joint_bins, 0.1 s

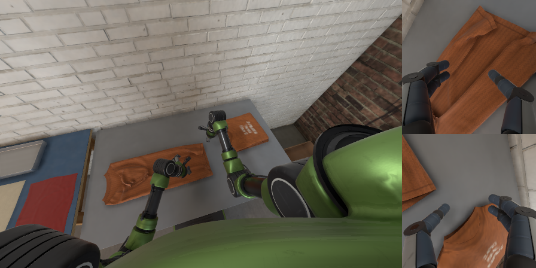R joints 0 9 96 14 -111 24, 575 -200 110, 50 -3 -86, 79 -39 48, 71, tips 0 -45 146, 12 43 146, -12 43 147. L joints -29 -16 119 25 -89 53, 400 15 112, 58 -16 -80, -72 -55 -41, 71, tips 0 45 146, 12 -44 147, -12 -44 147. Torso joints 709. Base. Head -15 58. Camera 99 -18 901, 51 -14 -85, -26 -97 0

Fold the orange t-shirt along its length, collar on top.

128 128 127 137 131 143 144 128 128 128 128 128 128 128 128 128 126 127 127 133 136 140 146 128 128 128 128 128 128 128 128 128 128 128 128 128 128 128
